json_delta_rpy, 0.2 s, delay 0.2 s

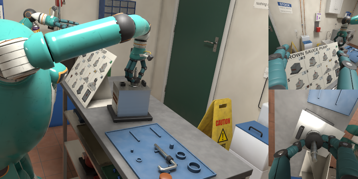R 516 16 191, -3 1 -100, -91 -41 2, 42, tips 0 -29 145, 12 29 147, -12 30 147. L 302 429 350, 90 -39 -17, -40 -92 -1, 126, tips 0 75 145, 12 -74 147, -12 -74 147. Base. Camera 36 -1004 559, 40 85 -35, 92 -39 10

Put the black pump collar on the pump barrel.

{"right": {"position": {"x": -0.2, "y": -0.8, "z": -0.2}, "rotation": {"roll": -0.1, "pitch": -0.2, "yaw": -23.4}, "grip": 0.21}}
